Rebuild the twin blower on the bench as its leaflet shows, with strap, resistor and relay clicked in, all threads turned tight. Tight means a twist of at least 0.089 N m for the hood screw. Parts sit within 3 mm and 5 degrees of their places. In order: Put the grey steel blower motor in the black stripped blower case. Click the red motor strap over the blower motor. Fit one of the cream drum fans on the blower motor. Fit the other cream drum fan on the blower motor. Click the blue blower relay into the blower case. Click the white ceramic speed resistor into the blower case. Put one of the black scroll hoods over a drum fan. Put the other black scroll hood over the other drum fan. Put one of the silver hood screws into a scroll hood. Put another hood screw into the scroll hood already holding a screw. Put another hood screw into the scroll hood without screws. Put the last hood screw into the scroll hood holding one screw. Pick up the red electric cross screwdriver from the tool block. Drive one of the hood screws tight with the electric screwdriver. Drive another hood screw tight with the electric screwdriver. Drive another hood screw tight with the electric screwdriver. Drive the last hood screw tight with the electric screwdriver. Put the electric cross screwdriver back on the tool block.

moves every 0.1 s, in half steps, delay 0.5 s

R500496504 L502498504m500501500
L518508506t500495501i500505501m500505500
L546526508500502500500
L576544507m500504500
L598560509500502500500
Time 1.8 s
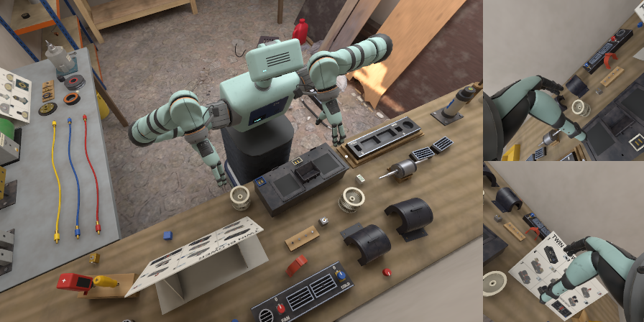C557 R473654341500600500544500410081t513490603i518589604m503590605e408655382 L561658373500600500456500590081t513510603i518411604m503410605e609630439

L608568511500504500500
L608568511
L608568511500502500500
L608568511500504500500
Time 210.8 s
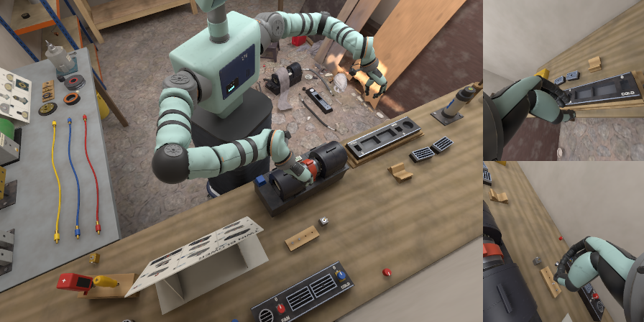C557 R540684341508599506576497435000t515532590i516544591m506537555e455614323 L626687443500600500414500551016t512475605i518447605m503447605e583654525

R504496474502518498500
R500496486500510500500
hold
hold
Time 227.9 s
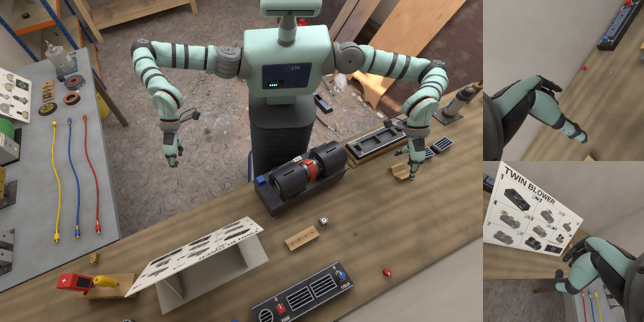C557 R438668361500600500479500402011t514523590i514556591m506536562e408625450 L628687355500600500486500599061t512510603i513411604m505463563e668660437

L456576446486476528500t500487500i500512500
L456576446484476528500t500489500i500512500
L456576446484476528500t500492500i500507500
L456578446486476528500t500498500i500505500
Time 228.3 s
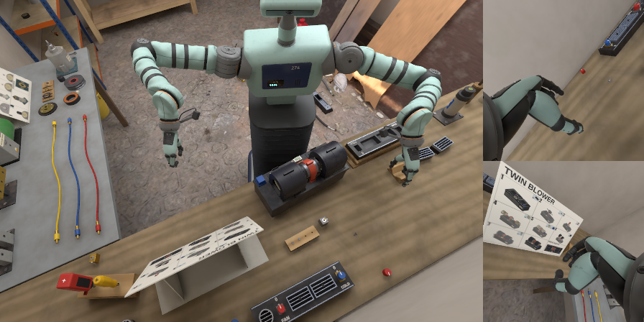C557 R438668361500600500479500402011t514523590i514556591m506536562e408625450 L622697348488599494475502597038t513495605i513426605m505463563e664673431

L456578446484476526500t500497500i500503500
L458578446484476526500t500496499i500506499
L460574448486478526500t500499500i500501500
L466562458488482522500t500495499i500505499
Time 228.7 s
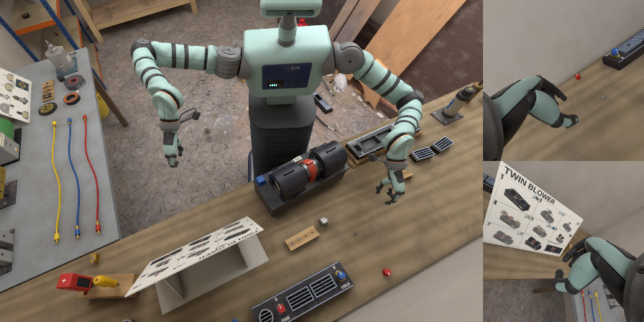C557 R438668361500600500479500402011t514523590i514556591m506536562e408625450 L612714335470593482458504591016t513481605i513441605m505463562e653691426

L474544470490486516500t501486496i502513496m500500498
L486522484494490508500t500500501i500499500m500499500
L498506496496496502500t500504501m500500501
Lm500500501
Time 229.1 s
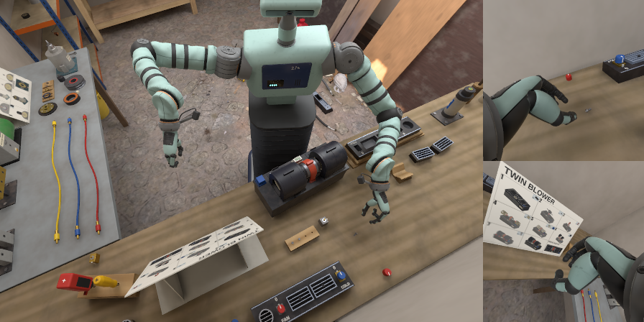C557 R438668361500600500479500402011t514523590i514556591m506536562e408625450 L602732322456583467442501582010t513477604i513446605m505463562e638705423

hold
hold
hold
hold
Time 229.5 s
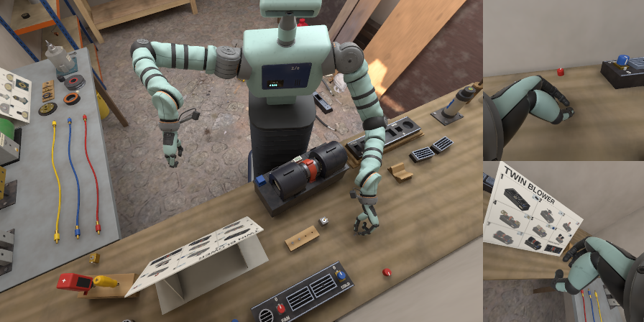C557 R438668361500600500479501402011t514523590i514556591m506536562e408625450 L597740316451577459436499576002t513471604i514451604m505463562e631709422

hold
hold
hold
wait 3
L502496502
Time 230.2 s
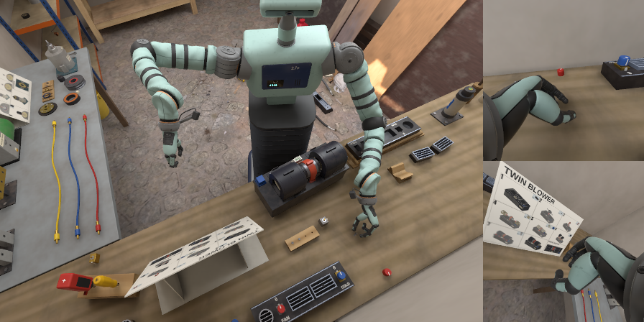C557 R438668361500600500479501402011t514523590i514556591m506536562e408625450 L597740316451577458436500576009t513476604i513445605m505463563e631709422

hold
hold
L504506504
L506516506
L504516506
L502514504
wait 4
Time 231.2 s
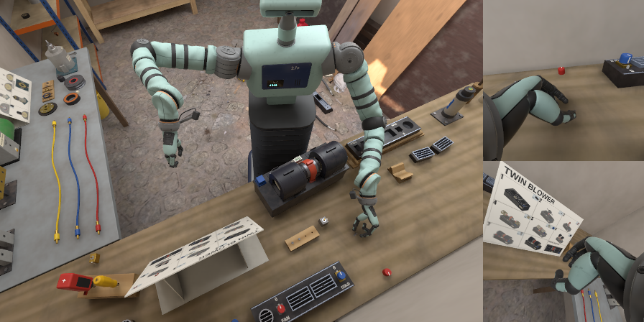C557 R438668361500600500479501402011t514523590i514556591m506536562e408625450 L598742317451577459436500576009t513476604i513445605m505463563e631709423

hold
L500500500t499500500
L498502500
hold
Lt499501500
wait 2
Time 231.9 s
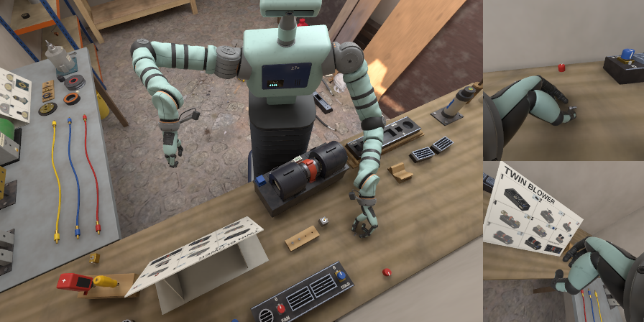C557 R438668361500600500479501402011t514523590i514556591m506536562e408625450 L598744317451577458436500576009t513476604i513445605m505463563e631710423

Lt498502501
Lt499500500
Lt500493498i501506498m500500498
Lt499501500i500499500m500501500
Lt499499501i500500501m500500501
L500500502t498499501i499500501m500500501
L498502502t499498501
Lt499496500i500504500
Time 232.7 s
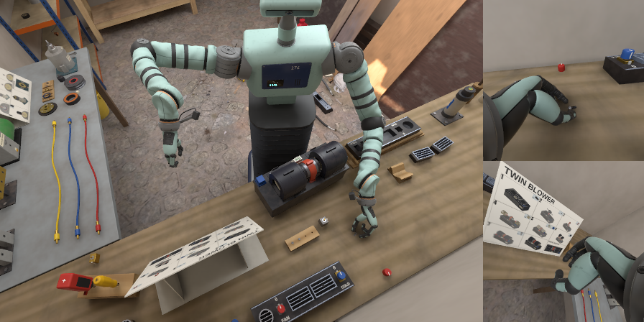C557 R438668361500600500479500402011t514523590i514556591m506536562e408625450 L598744317451577459436500576009t513476604i513445605m505463563e630710423

Lt499495500
Lt499495500i501505500
Lt498495500i500505500
Lt498494500i500505500
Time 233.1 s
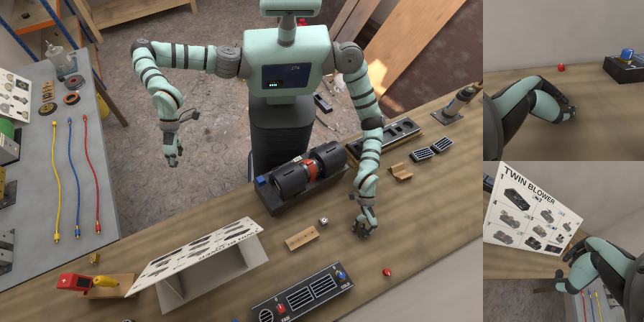C557 R438668361500600500479500402011t514523590i514556591m506536562e408625450 L597744317451576458436500576005t514473604i513447605m505463563e630710423

Lt499497499i500503499
Lt499495498i501504498m500500498
Lt499494498i501506498m500500497
Lt499492498i501507499
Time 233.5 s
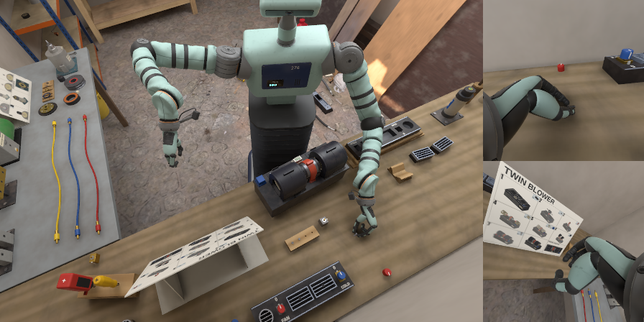C557 R438668361500600500479500402011t514523590i514556591m506536562e408625450 L597744317451576458436500576000t514469605i514450606m505463563e630710423

Lt498492498m500500497
hold
hold
hold
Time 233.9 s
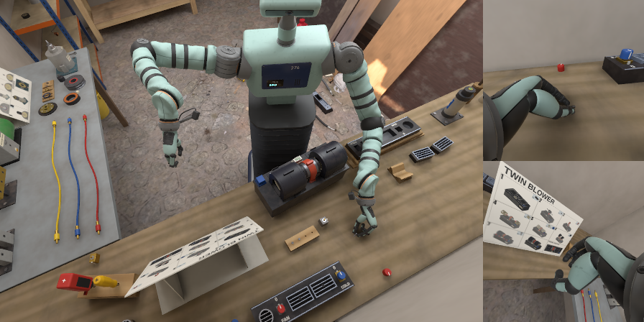C557 R438668361500600500479500402011t514523590i514556591m506536562e408625450 L597744317451576458436500576000t515468605i514451605m505463562e630710423

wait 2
L500500502
L500498502
L500494500
L500490500
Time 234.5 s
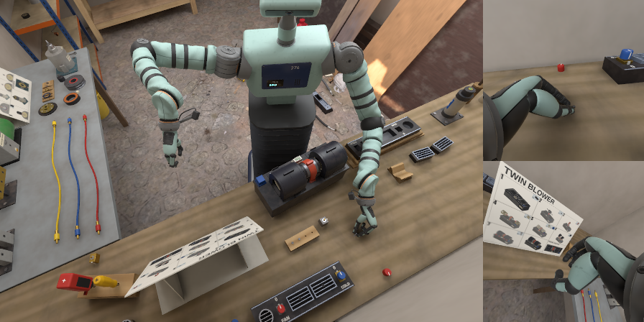C557 R438668361500600500479500402011t514523590i514556591m506536562e408625450 L597744317451576458436500576000t514467605i514452606m505463558e630710423

L500486502
L502486502t501495499i501506498m500500499
L502490502t500497499
hold
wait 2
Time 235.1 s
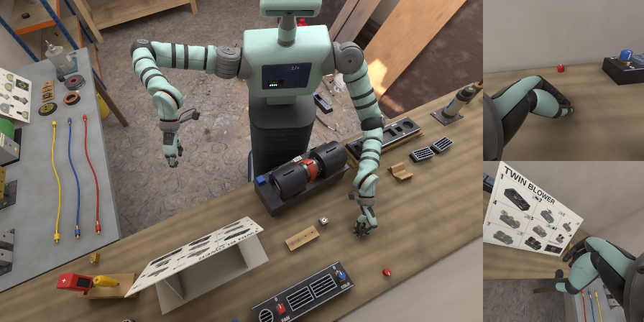C557 R438668361500600500479501402011t514523590i514556591m506536562e408625450 L597743317451577458436500576000t513465605i514453606m505463558e630710423

Lt500501501i499497501
Lt500516503i498483503m500500502
Lt499532502i498470501m500500503
Lt501537499i499462497m500500504
Lt501528498i500472496m500500502
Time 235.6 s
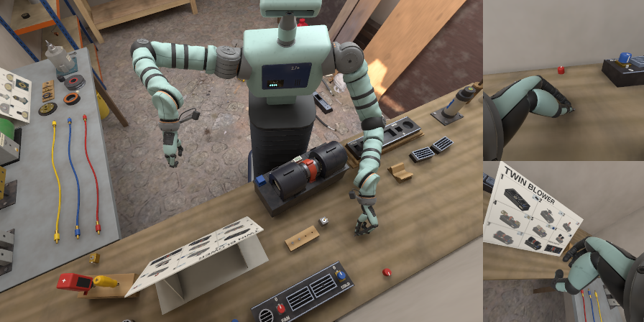C557 R438668361500600500479500402011t514523590i514556591m506536562e408625450 L597741317451577459436500576000t512464604i514455606m505463557e631709423

Lt501521496i501484496m500500502
hold
hold
hold
Lt500497501i500503501
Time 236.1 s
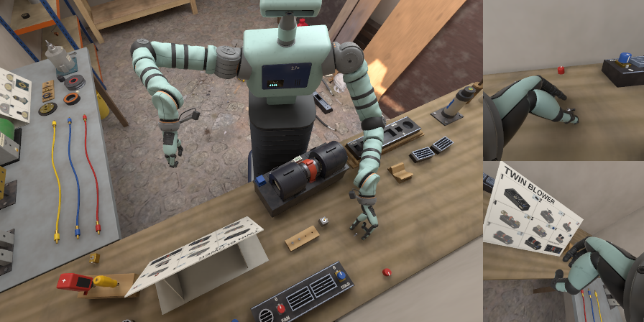C557 R438668361500600500479500402011t514523590i514556591m506536562e408625450 L597741317451577458436500576040t512495607i512421606m505463561e631709423

Lt500492501i500508496
Lt500489497i500511491
Lt500488491i500510488
Lt500489487i500509489
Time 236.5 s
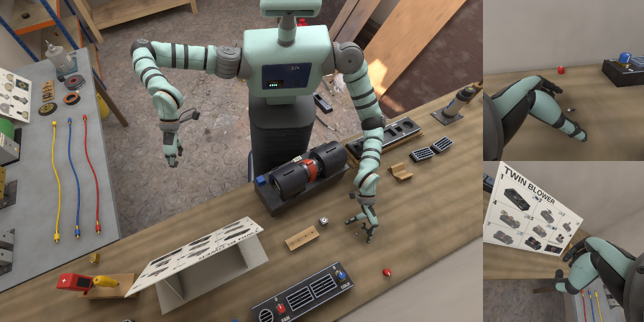C557 R438668361500600500479501402011t514523590i514556591m506536562e408625450 L597741317451577458436500576059t513510603i513415605m505463562e631709423

Lt500490489i500510494
Lt501489493i501510497
Lt501490497i501509499
Lt501490499
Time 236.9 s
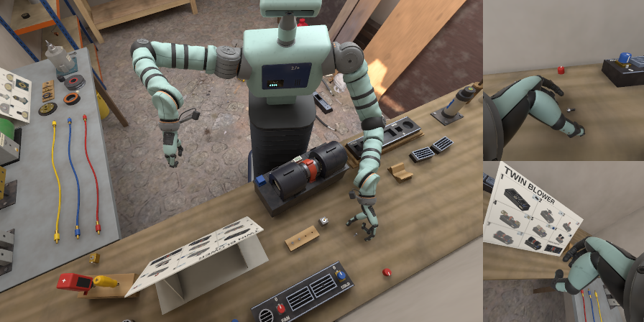C557 R438668361500600500479501402011t514523590i514556591m506536562e408625450 L597741317451577458436500576040t513498602i513428598m505463562e631709423

Lt501491500i501505500
Lt499501500i500502499
Lt500498499i501506498m500500498
Lt500502500i500501500m500500501
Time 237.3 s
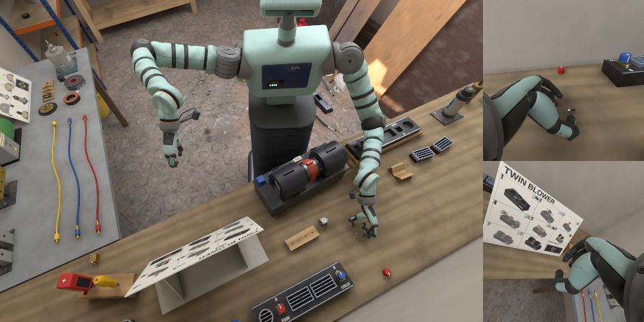C557 R438668361500600500479501402011t514523590i514556591m506536562e408625450 L597741317451577459436500576021t514485591i514439592m505463562e631709423

Lt501497500m500500501
Lt500499500i500501501m500500501
Lt500493498i501507498m500500498
Lt500499500i500501500m499500500
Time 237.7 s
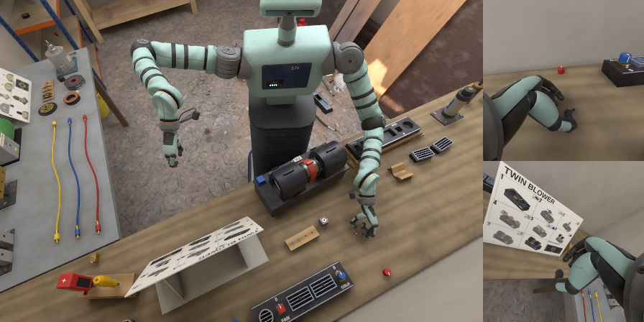C557 R438668361500600500479501402011t514523590i514556591m506536562e408625450 L597741317451577459436500576014t514480591i514444591m505463562e631709423

Lt500499501i499498501m500500501
Lt500501501i499496501
hold
Li500499500
hold
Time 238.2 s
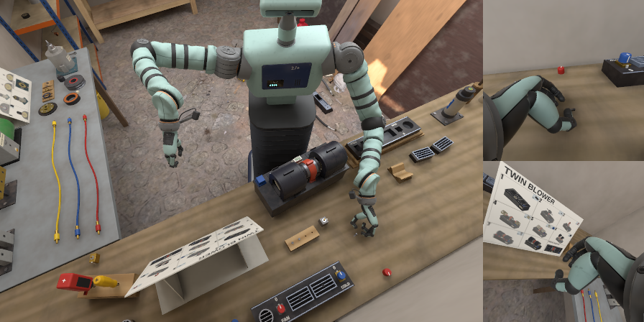C557 R438668361500600500479501402011t514523590i514556591m506536562e408625450 L597741317451577459436500576007t514476590i515449590m505464561e631709423

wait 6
L500498502
L500500500
L500504500500500502500
L500506498498500502500
L500506498498502502500
L500506498498502502500
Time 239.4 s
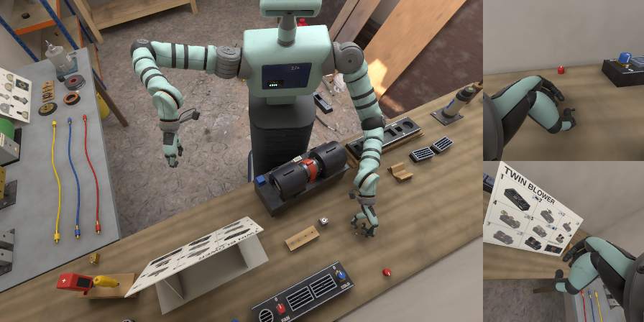C557 R438668361500600500479501402011t514523590i514556591m506536562e408625450 L597741317451577459436500576010t514476591i515445591m505464563e631709423

L500506498
L500506500498500502500
L500504500
L500502500
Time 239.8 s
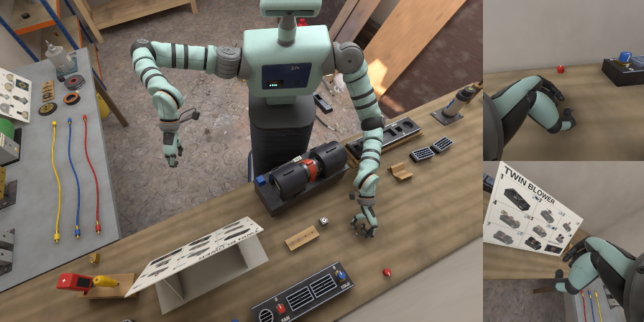C557 R438668361500600500479501402011t514523590i514556591m506536562e408625450 L597743316450576458436500577010t514476591i515445591m505464563e630710423

hold
hold
hold
hold
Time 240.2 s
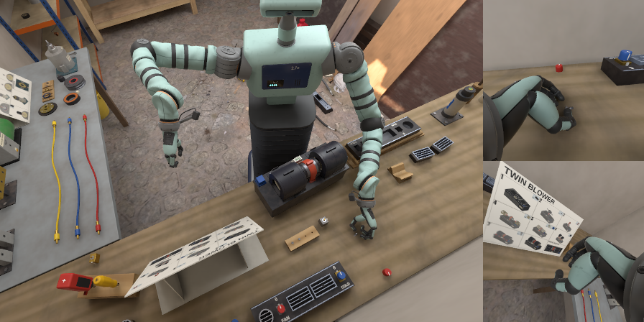C557 R438668361500600500479501402011t514523590i514556591m506536562e408625450 L597745315449575458436500577010t514476591i515445591m505464563e629710422

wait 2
L500500502500506500500
L498504500500512500500
L498504500500514500500
L498502502500514502500
hold
L500498502
